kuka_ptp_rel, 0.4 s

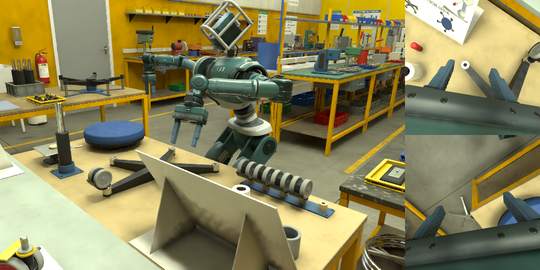R joints -13 96 23 119 -80 96 -149, 342 -399 209, 0 0 -100, 0 100 0, 110. L joints 104 77 -99 100 -115 79 -116, 507 503 211, 42 34 -84, 64 -77 0, 66. Torso joints 291. Base. Camera 902 1439 556, -42 -85 -30, -90 44 1

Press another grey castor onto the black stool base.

L: PTP_REL {A1 -1.06, A2 13.08, A3 1.44, A4 11.13, A5 2.79, A6 0.15, A7 -7.90}
L: GRIP(58.0)
